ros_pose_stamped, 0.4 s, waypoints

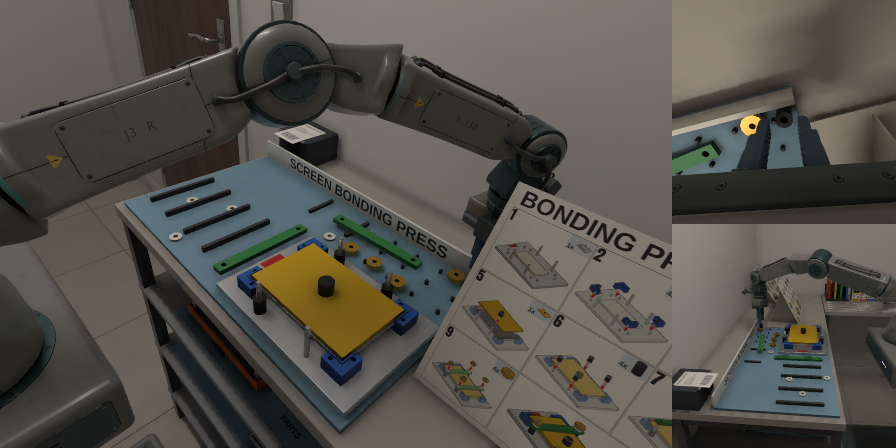R 691 -299 884, 0 0 -100, -22 -98 0, 28. Base. Camera 121 -455 1323, 62 54 -58, 69 -72 7
pose: {position: {x: 0.6914, y: -0.2986, z: 0.8836}, orientation: {x: 0.994, y: -0.108, z: -0.001, w: 0.002}}
gripper: {position: 0.0276}
base: {forward: 0.0000, left: 0.0000, turn_left: 0.000}

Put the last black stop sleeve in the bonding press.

pose: {position: {x: 0.6908, y: -0.2988, z: 0.8608}, orientation: {x: 0.994, y: -0.108, z: 0.000, w: 0.002}}
gripper: {position: 0.0320}
base: {forward: 0.0001, left: 0.0000, turn_left: 0.000}
